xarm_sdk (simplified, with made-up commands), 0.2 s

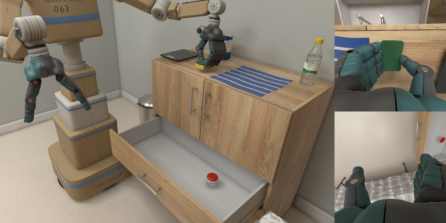R 645 -301 609, 21 3 -98, 25 96 8, 156, tips 0 -96 181, 43 93 184, 14 93 184, -14 93 184, -43 93 184. L 616 507 613, 3 -19 -98, -100 -1 -3, 45, tips 0 38 180, 43 -33 184, 14 -33 184, -14 -33 184, -43 -33 184. Camera 1461 -492 1013, -67 56 -49, 65 76 0
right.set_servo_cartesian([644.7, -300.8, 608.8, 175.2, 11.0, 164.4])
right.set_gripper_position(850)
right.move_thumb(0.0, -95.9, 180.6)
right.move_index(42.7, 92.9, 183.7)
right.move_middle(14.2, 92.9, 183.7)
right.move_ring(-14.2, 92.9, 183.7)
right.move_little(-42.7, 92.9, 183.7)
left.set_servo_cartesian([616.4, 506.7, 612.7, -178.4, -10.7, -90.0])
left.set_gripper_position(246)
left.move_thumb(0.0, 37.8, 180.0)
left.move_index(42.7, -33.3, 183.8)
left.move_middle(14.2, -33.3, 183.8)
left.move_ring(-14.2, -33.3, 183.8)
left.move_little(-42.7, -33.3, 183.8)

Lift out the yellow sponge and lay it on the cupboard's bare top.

right.set_servo_cartesian([644.9, -301.3, 608.8, 175.1, 11.0, 164.3])
right.move_thumb(0.0, -95.8, 180.6)
right.move_index(42.7, 92.8, 183.7)
right.move_middle(14.2, 92.8, 183.7)
right.move_ring(-14.2, 92.8, 183.7)
right.move_little(-42.7, 92.8, 183.7)
left.set_servo_cartesian([615.6, 511.4, 600.1, -178.0, -10.5, -89.5])
left.set_gripper_position(165)
left.move_thumb(0.0, 33.1, 179.1)
left.move_index(42.7, -31.9, 183.3)
left.move_middle(14.2, -31.9, 183.3)
left.move_ring(-14.2, -32.0, 183.3)
left.move_little(-42.7, -31.9, 183.3)
